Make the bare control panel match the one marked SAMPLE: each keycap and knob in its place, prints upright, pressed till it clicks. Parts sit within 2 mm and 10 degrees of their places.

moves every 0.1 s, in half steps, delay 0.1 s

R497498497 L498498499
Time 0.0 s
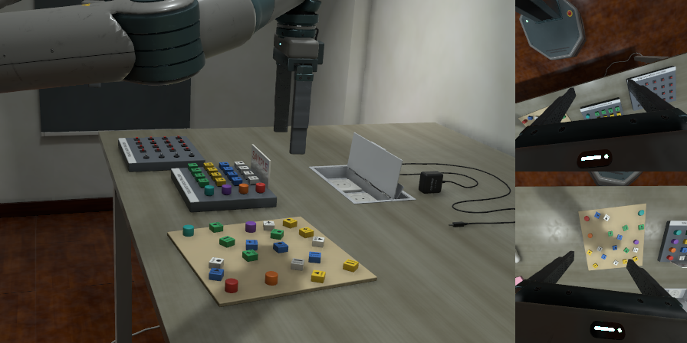C518 R517574517500600500485500599128e470524447 L414571614500600500485500599128e349521664

B504498497
B515493491
B528487484
B537483478
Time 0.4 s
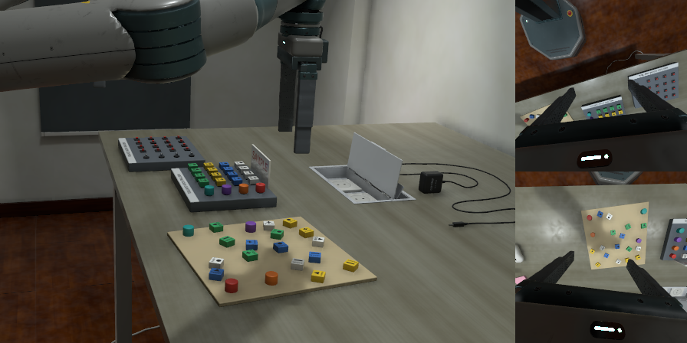C518 R523573511501600500487501599128e476524442 L423571610501600499487501599128e360521662

R508506494 B538482477
B533485480
B521490487
hold
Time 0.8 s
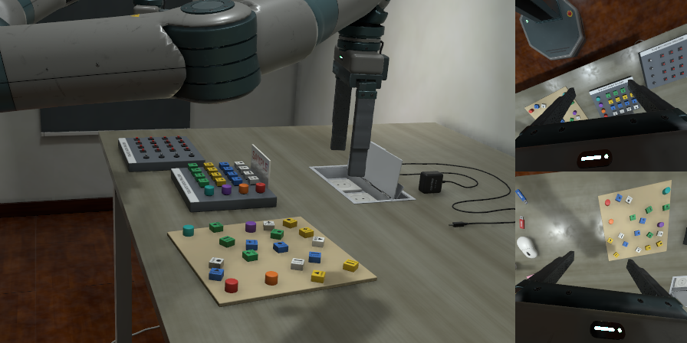C518 R541575494499600500493500600128e487524430 L447571600499600500493500600128e384522656

hold
hold
hold
L508500493
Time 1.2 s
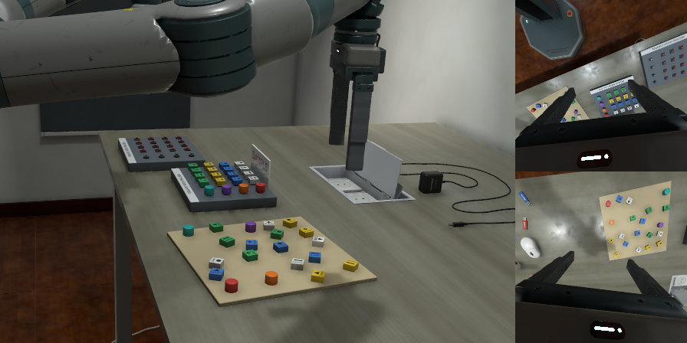C518 R538573495500600500493500600128e487524430 L444571601500600500493500600128e384522656

hold
hold
hold
hold
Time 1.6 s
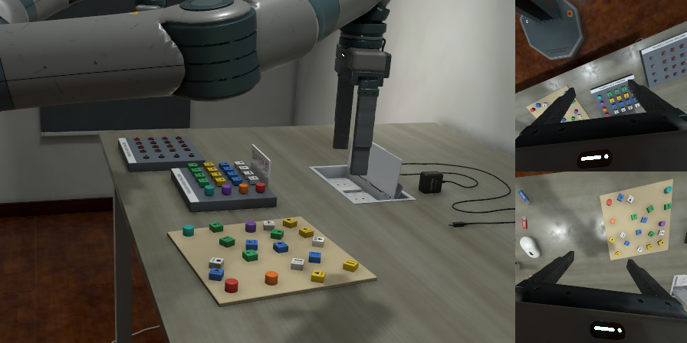C518 R539574495500600500493500600128e487524430 L445571600500600500493500600128e384521656

hold
hold
R496496475500502500500 L508502486500512500460
R493494452500504500500 L519506471500524500460
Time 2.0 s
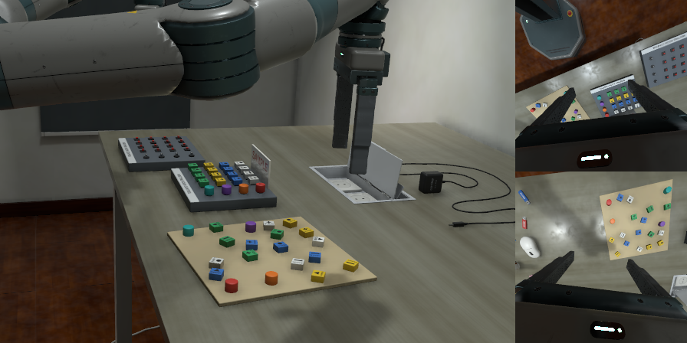C518 R539574494500600500493500600128e487524429 L445571600500600500495500600127e384521656

R492490427500508500500 L534512448501540498460
R492490410500510500500e489484420 L548516428501550498460
R491490398500510500500e483478408 L558522411501558498460
R489490390500512500500 L565526399500560500477
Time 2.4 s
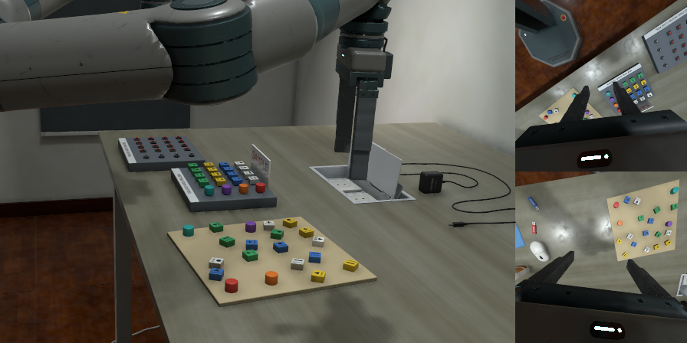C518 R538573481500600499499501600128e485522416 L453574590500600501521499598047e396512652

R487488383502512501500 L566530390500562500500e627438440
R489488377502512501500 L566532387498562499500e628448431
R488486372502512501500 L563534385498562499500e628460425
R486486370500514500500 L561536384498562499500e627472420
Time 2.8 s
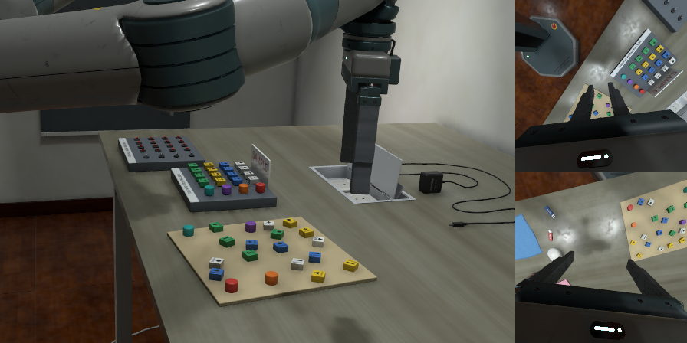C518 R537571461500600500505500600128e481522398 L464580572499600501554499584034e417503641

R486486370499514502500 L558540381498562499500e626486417
R488488372499514502500e459484415 L555542382498562499500e623496412
R489488377499514502500e457480421 L551544381498562499500e616504407
R488488382500512500500e458486426 L550546382498562499500e610512405
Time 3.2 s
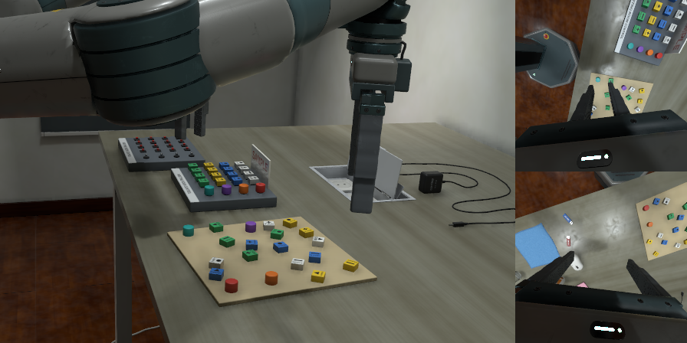C518 R535569440500600500514500599128e474520382 L474587552499600501580500560034e438500626

R488488392500512500500 L544552383498562499500e604520403
R491490398500510500500 L543556385497562498500e597528403
R491490411500510500500 L539562387497560498500
R490492426500508500500 L535568392498560499500
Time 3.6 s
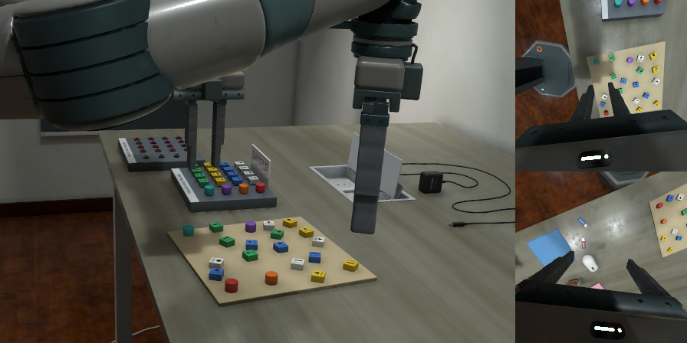C518 R534568422500600501520499598128e467519371 L481596533499600501596500528034e455504609

R493492452 L531580398498562499500
R495496476 L526588407498562499500
R498496493 L521596428498556499500e556568424
L514594451498548499500e542566444
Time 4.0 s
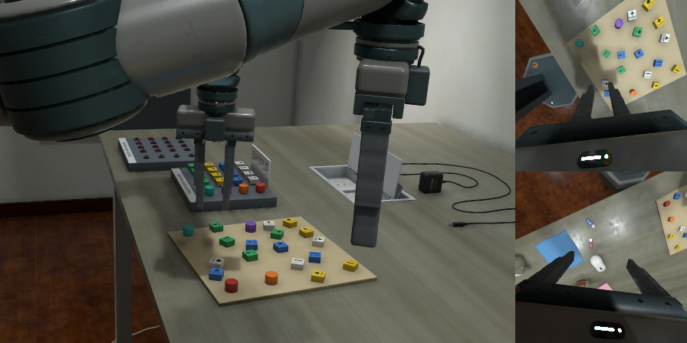C518 R533567416500600501522499598128e465520368 L486611517499600501600501493034e467514594

L507578473497536498500e526554465
L503558490500524497500
L500536497500514497500
L497520500
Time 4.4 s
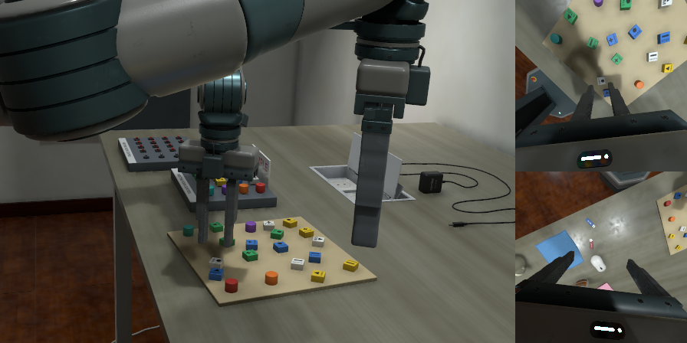C518 R533567416500600501522499598128e465520368 L487622513500600501597501476034e471521589

L499508502498502499500
hold
hold
hold
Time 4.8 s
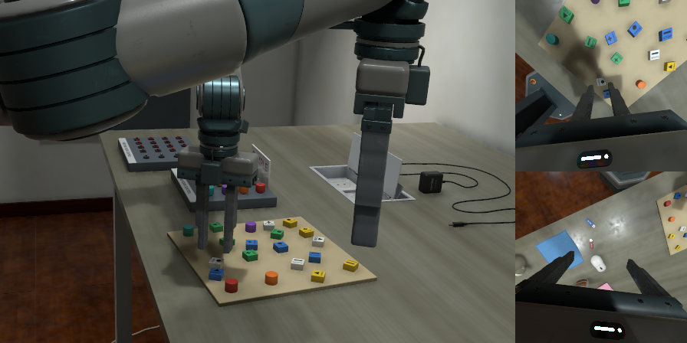C518 R533567416500600501522499598128e465520368 L487623513500600500597500475034e471522589

hold
hold
R496496502 L498498503
R495496504 L495498504
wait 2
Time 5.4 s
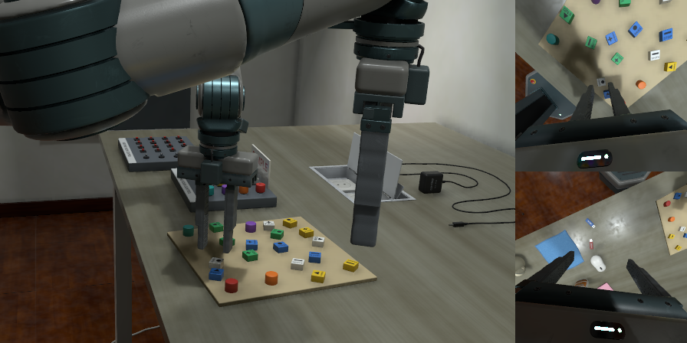C518 R533567416500600501522499598128e465520368 L487623513500600500597500475034e471522590

L499498502
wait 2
L501504506500502500500
L503514510500504500500
L504526511500504500500
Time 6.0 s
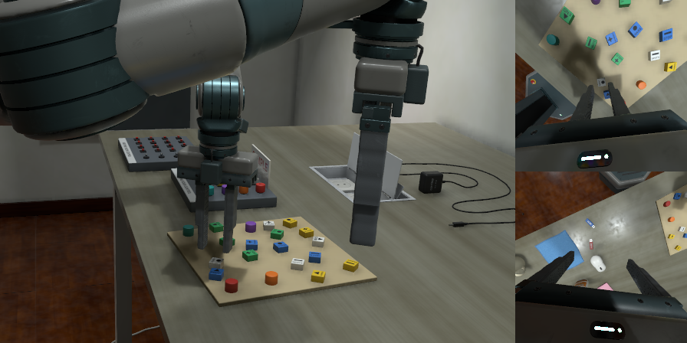C518 R533567416500600501522499598128e465520368 L488624514500600500597500474034e471523590

L503534510
L501538506
L499534502
L497526500
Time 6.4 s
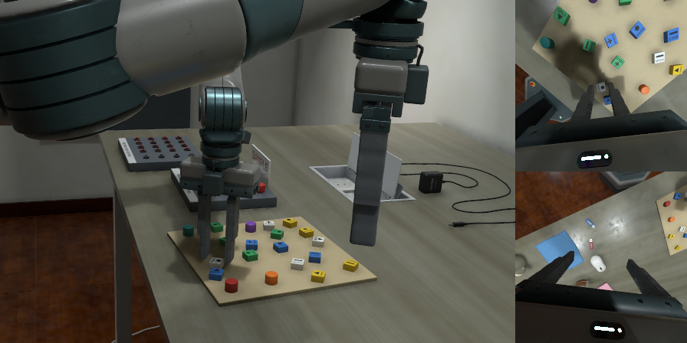C518 R533567416500600501522499598128e465520368 L488630515500600500596500473034e471527590

hold
hold
L499500502500500500466
hold
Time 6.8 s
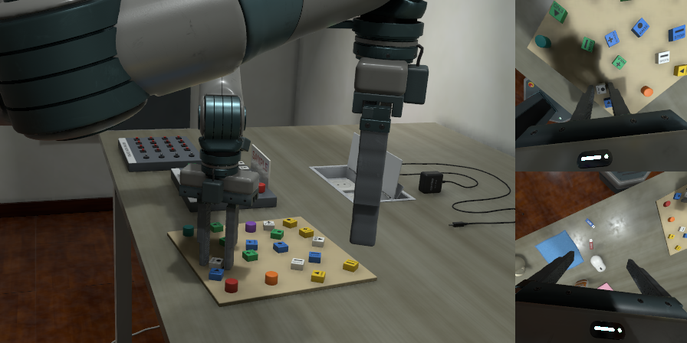C518 R533567416500600501522499598128e465520368 L488632515500600500596500473022e472528590

R499496502
hold
L499496502
L499484502
L498468506
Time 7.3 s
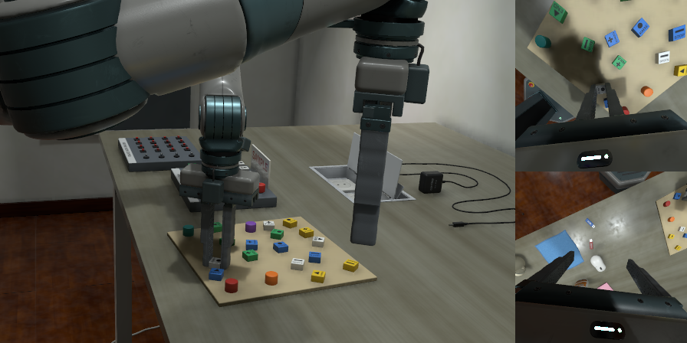C518 R533567416500600501522499598128e465519368 L488631515500600500596501473022e472528590

L492446524498498499500
L489434549500496500500e472454549
L481432583500492500500e453452580
L476436614500490500500e437458602
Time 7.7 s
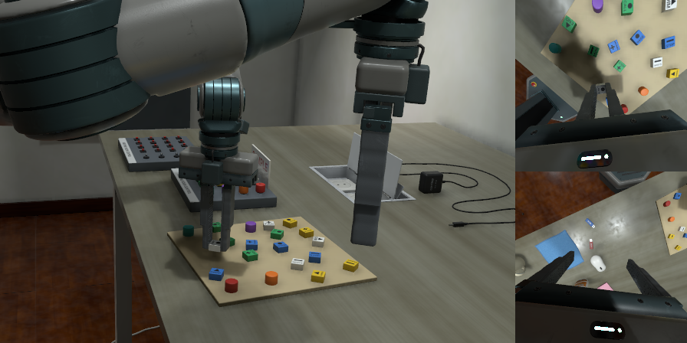C518 R533567416500600501522499598128e465520368 L487622522500600500597500475022e467521597

L471446640500486500500e417468625
L466454657502486501500e402476632
L465464665502486501500e388488634
L465470668502486501500e378500631
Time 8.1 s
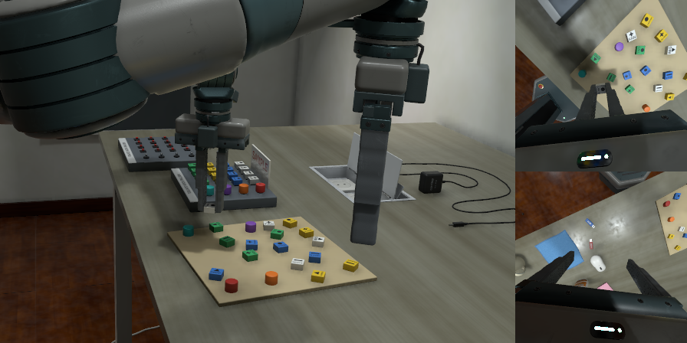C518 R533567416500600501522499598128e465520368 L482614546500600500598500482022e451516620

L467474669502486501500e368508624
R497498500 L464478670502486501500e364518613
L463482671502486501500e357522603
L464484673502486501500e355530592
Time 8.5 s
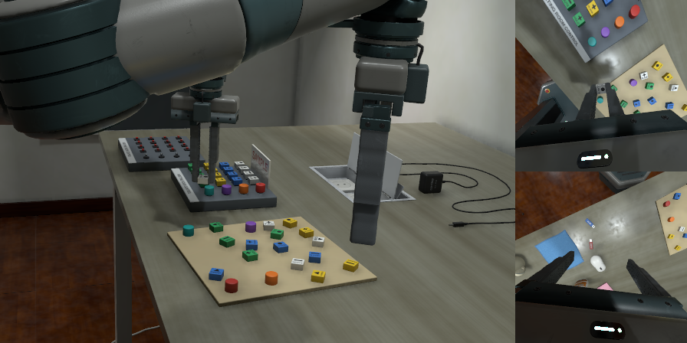C518 R533567416500600501522499598128e465519368 L477610575500600499600500490022e427518640

L464488673502486501500e359536577
L466490671502486501500e362544565
L464492673503486500500e370546551
L464494673503486500500e379546540
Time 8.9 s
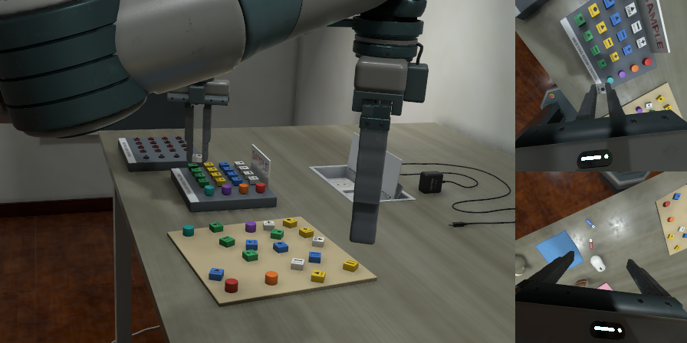C518 R533567416500600501522499598128e465520368 L471608603500600499600500498022e403526653

L464494673503486500500
L464496673503486502500
L466498674503486502500
L465500675504486501500
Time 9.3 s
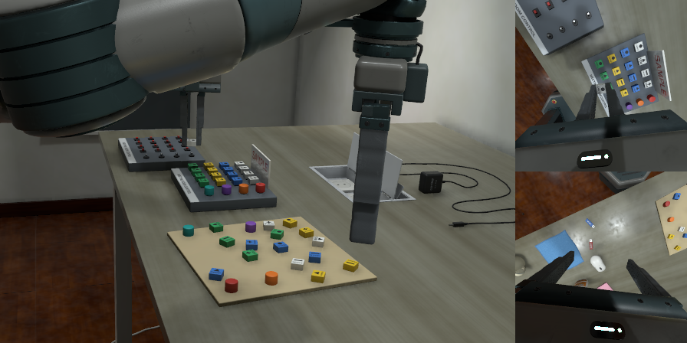C518 R533567416500600500522499598128e465519368 L465608632500600499600500506022e384534657

L463502674503486500500
L464502673503486500500
L464504673503486500500
L464504673504486501500
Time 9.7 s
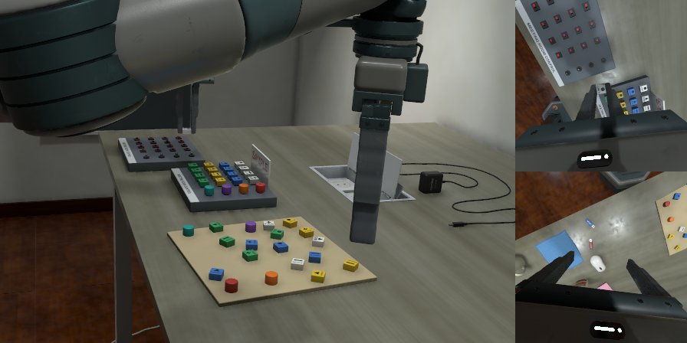C518 R533567416500600500522500598128e465519368 L460609661500600498599500514022e374539658

L464508673504486501500
L466510671504486501500
L468514665504486501500
L470516655504486501500
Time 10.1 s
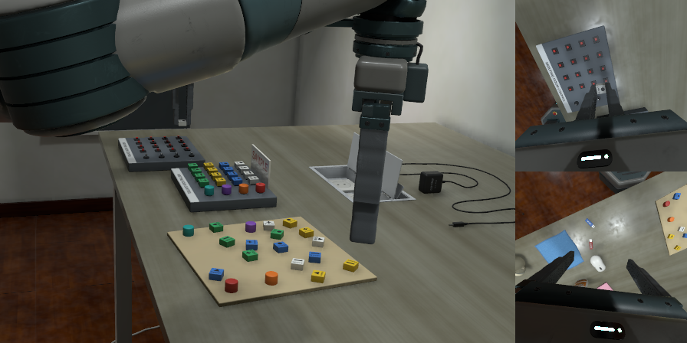C518 R533567416500600500522500598128e465519368 L454611689500600498597501522022e375539658

L473522637504488501500
L478528613506490499500
L486532576504492498500
L492532541
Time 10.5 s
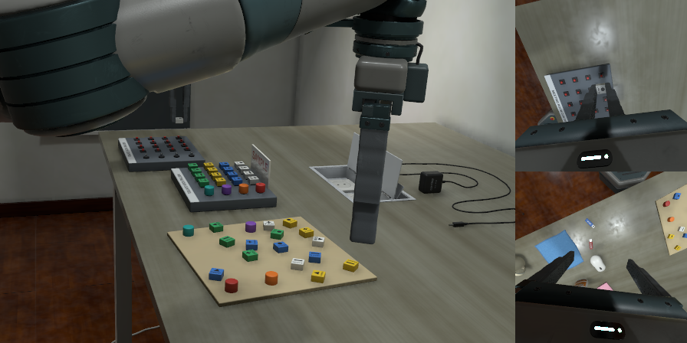C518 R533567416500600500522500598128e465520368 L450616709500600499596501529022e383538658

L498524516
L499516504503498500500
hold
hold
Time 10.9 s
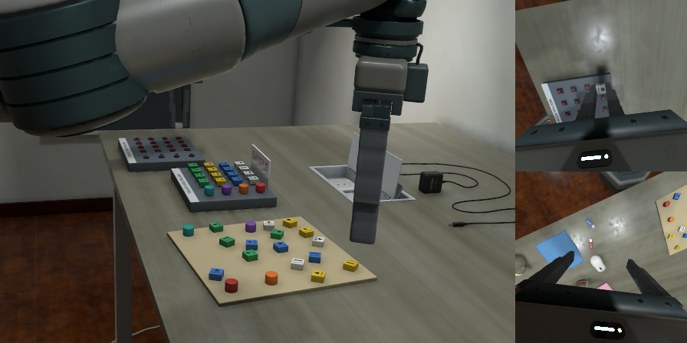C518 R533567416500600500522500598128e465520368 L450620711500600500595500530022e385538657

hold
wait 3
L499496494
hold
hold
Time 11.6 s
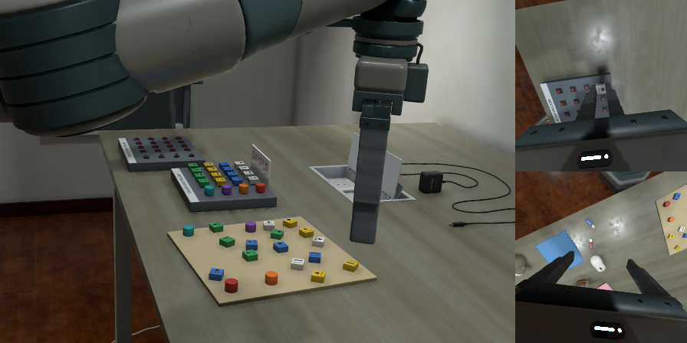C518 R533567416500600500522500598128e465520368 L450620711500600500595500530022e384538657

hold
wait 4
L499512494
L499528492
L499532492
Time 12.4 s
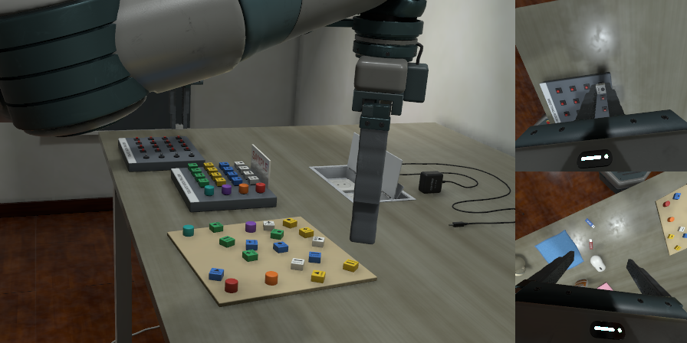C518 R533567416500600500522500598128e465520368 L450622710500600500595500530022e385539657

L499526494
L500516497
hold
hold
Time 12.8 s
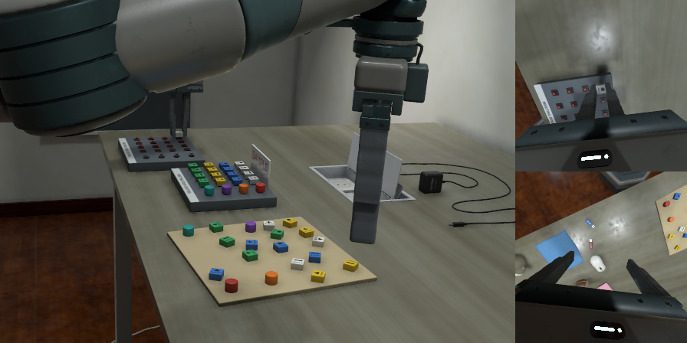C518 R533567416500600500522500598128e465519368 L450626710500600500595500530022e385540657

L497500498500500500510
L497500498500500500506
hold
hold
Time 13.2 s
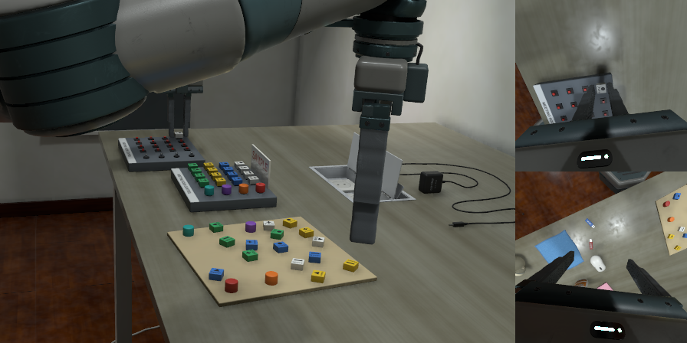C518 R533567416500600500522500598128e465520368 L450626710500600500595500530028e385540657

L500492497
L500480497
L498468499
L498470499
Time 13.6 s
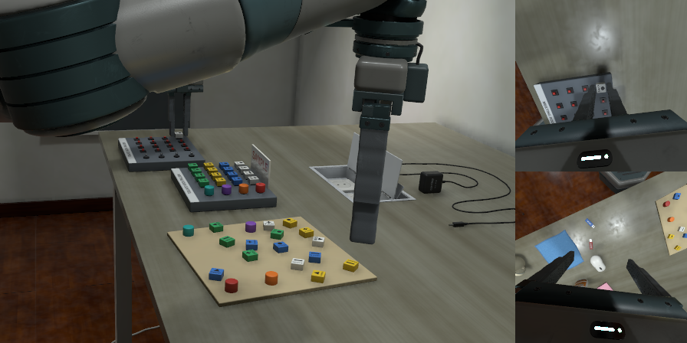C518 R533567416500600500522500598128e465520368 L450624710500600500595500530028e385539657

L497478500
hold
hold
hold
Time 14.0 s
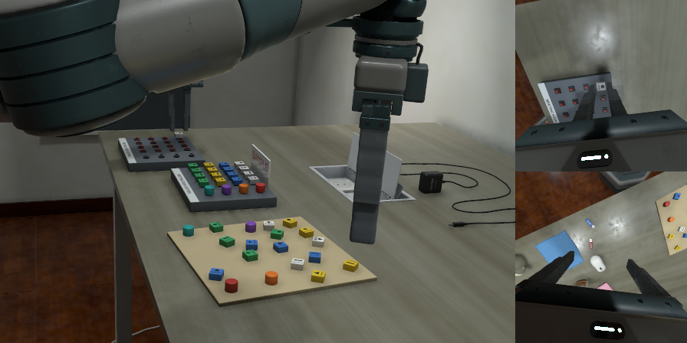C518 R533567416500600500522500598128e465520368 L450622710500600500595500530028e384539657

L498496496500500500482
hold
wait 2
L498498499
L498504499
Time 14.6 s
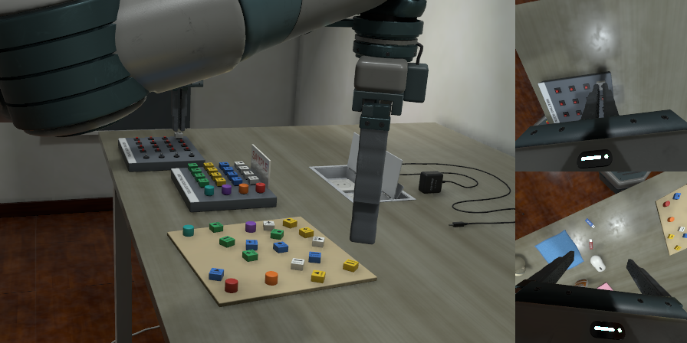C518 R533567416500600500522500598128e465520368 L450622710500600500595500530009e384539657

L498510499
L498514499
L498514499
L498512499
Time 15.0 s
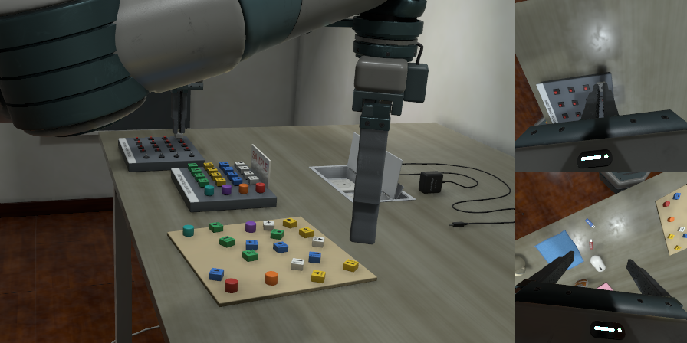C518 R533567416500600500522500598128e465519368 L450624710500600500595500530009e385539657

L498514499
hold
L498514499
hold
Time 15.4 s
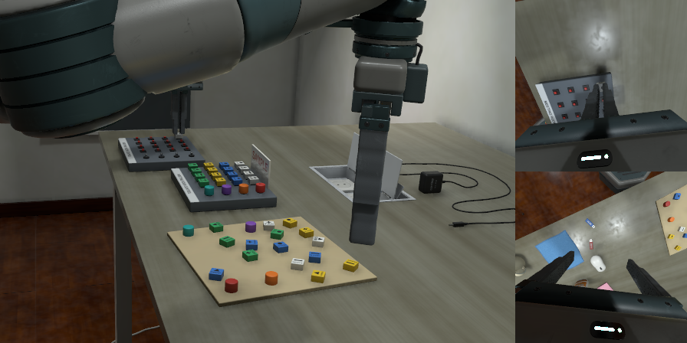C518 R533567416500600501522499598128e465519368 L450624710500600500595500530009e386539657

hold
L500494497
L500474493
L511450476500496500500
L520428453500492500525
R496498495500500500500 L537424420500486500500
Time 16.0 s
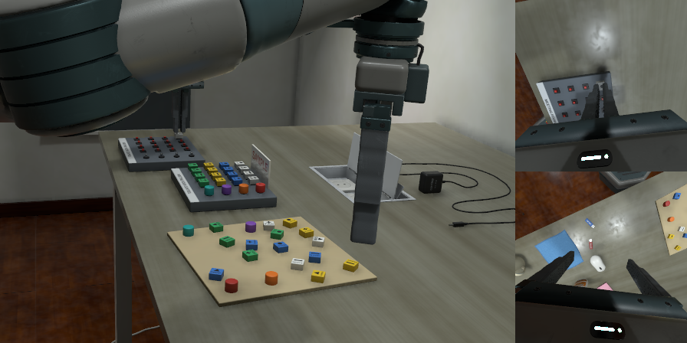C518 R533567417500600500522500598128e465520368 L451620708500600500595500531009e383539658

L550432395500480500500
Re505502506 L562444376500478500500e506484499
L567454366500476500500e518480496
L571462356498476499500
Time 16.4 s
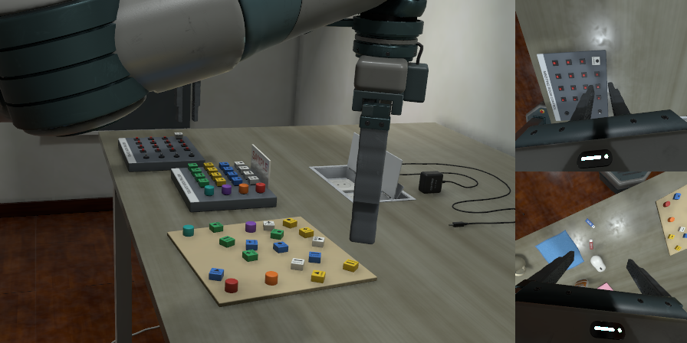C518 R533567416500600500522500598128e465520368 L460610691500600501591500541034e382537658

L572468352498474499500
L573472350497474500500
L573478350497476500500
L573482350497476500500
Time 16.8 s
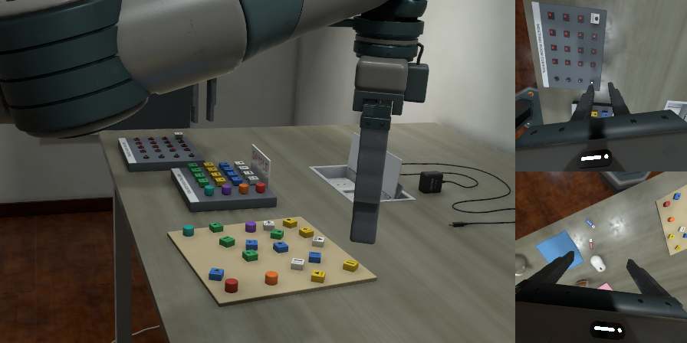C518 R533567416500600500522500598128e465520368 L473604667500600501584499554034e389533657

L573486350497476500500e584470480
L575488349497476500500e593468475
L575492349498476499500e598462468
L573494350498476499500
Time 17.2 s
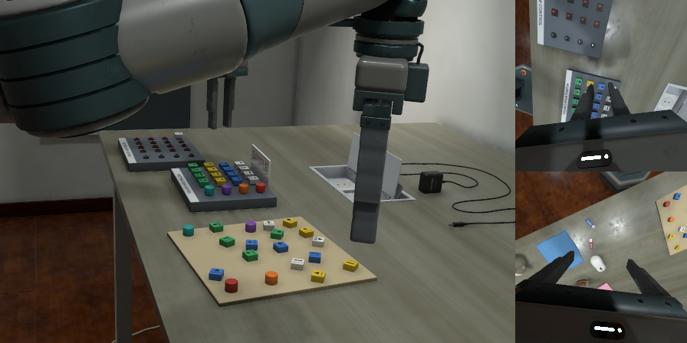C518 R533567416500600500522500598128e465520368 L485602643500600501575500566034e403528653

L573496350498476499500
L573498350498476499500
L573502350498476499500e617478440
L573504350498476499500e618478431
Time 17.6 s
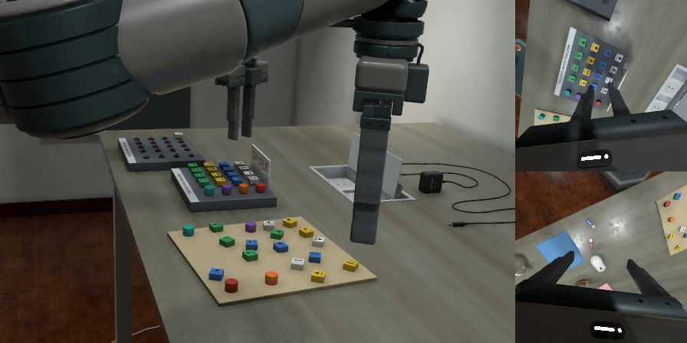C518 R533567416500600500522500598128e465520368 L498602618500600501565499576034e421524645

L572506352498476499500e620482422
L572508352498476499500e617488415
L572512352498476499500e615496408
L572516352498476499500e615500398
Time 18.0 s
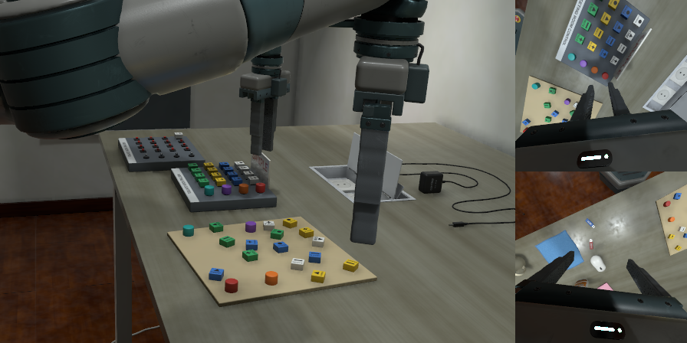C518 R533567416500600500522500598128e465520368 L511604593500600501554500584034e440521632

L574520353498476499500e610506392
L571528354498476499500e604512386
L571532356500476497500e598520381
L567542363500476497500e590526378
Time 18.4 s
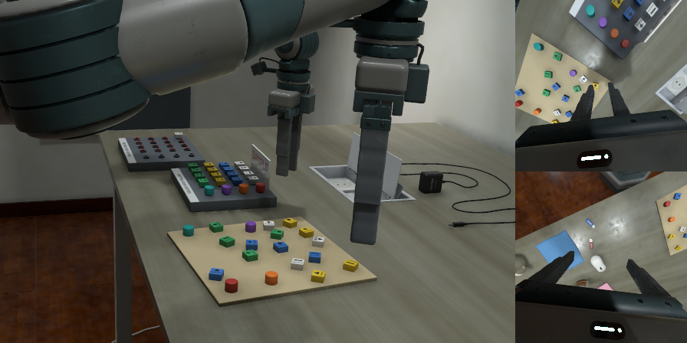C518 R533567416500600500522500598128e465520368 L524608569499600500541500591034e458522614

L562548372500476497500
L551560394498478499500
L539566420498480499500
L524562453500486497500
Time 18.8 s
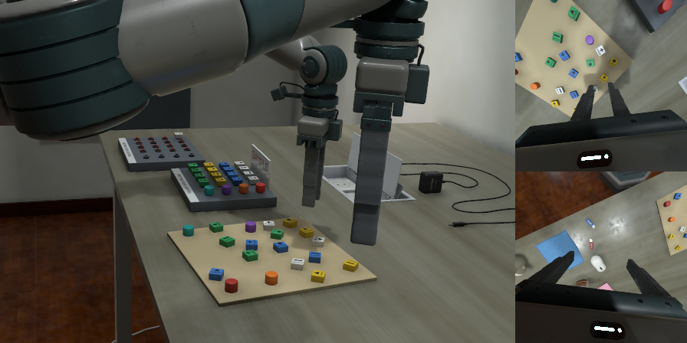C518 R533567416500600500522500598128e465520368 L534616548499600500528500596034e469528596

L511550478500490497500
L502534494
L500518500
L499508502
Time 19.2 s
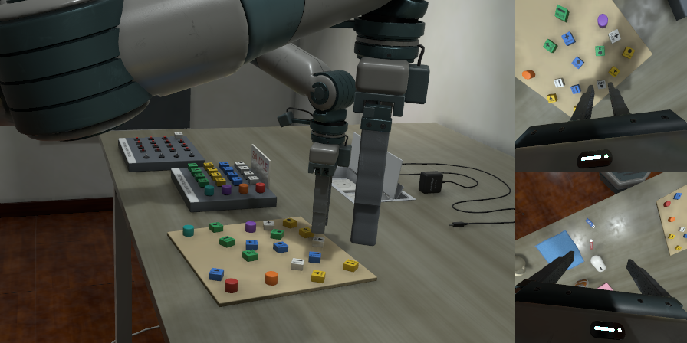C518 R533567416500600500522500598128e465520368 L536625543500600500523500597034e471532592

hold
hold
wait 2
L497498500
L496500502
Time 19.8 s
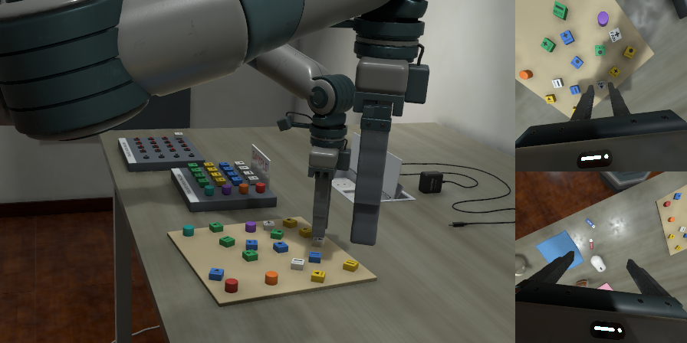C518 R533567416500600500522500598128e465520368 L536626543500600500523500597034e471533593

hold
hold
L498498503
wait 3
L499510502
L499522502
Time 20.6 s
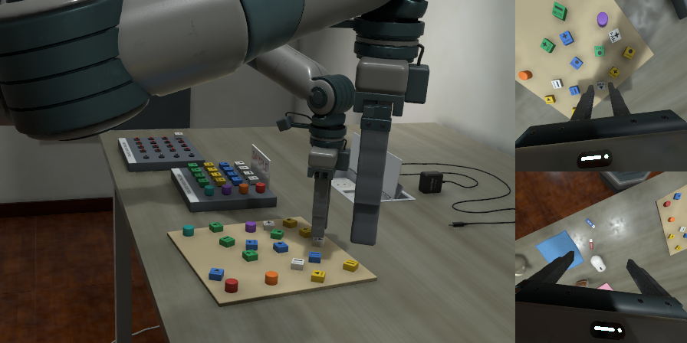C518 R533567416500600500522500598128e465520368 L536626544500600500523500597034e471533593

L499532502
L499530502e508520486
L499522502
L497512500
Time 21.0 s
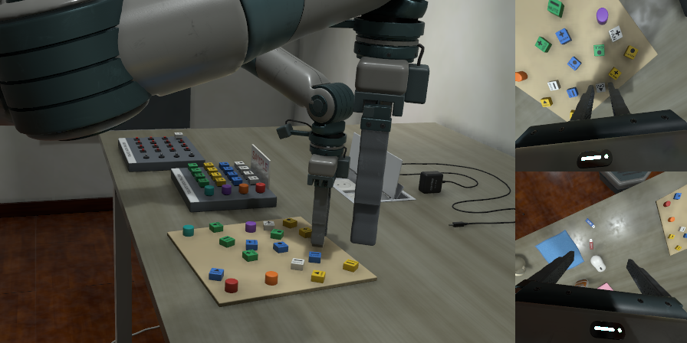C518 R533567416500600500522500598128e465520368 L537631544500600500523500597034e471536592

L497506500
L497502500500500500466
hold
L499498502
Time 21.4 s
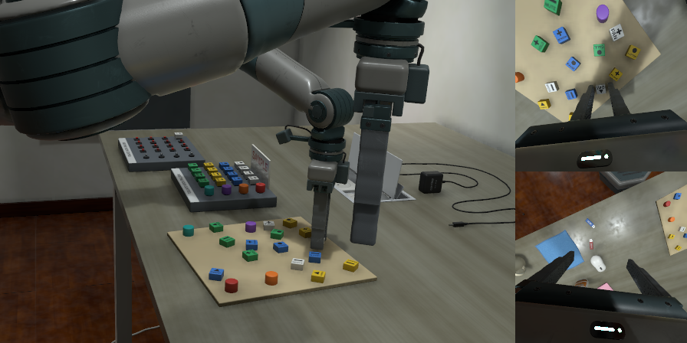C518 R533567416500600500522500598128e465520368 L536632544500600500523500597021e472536592

hold
L499494502
L497482500
L496464502
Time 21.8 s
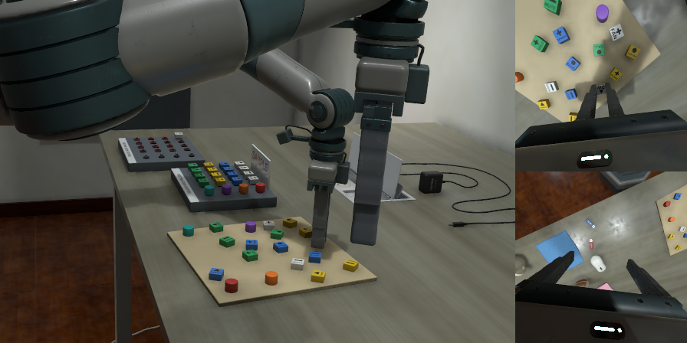C518 R533567416500600500522500598128e465520368 L537632544500600500523500597021e471536592

L489442514500496500500
L481424533500494500500
L466414562500490500500e466446559
L452414589499490502500e451442580
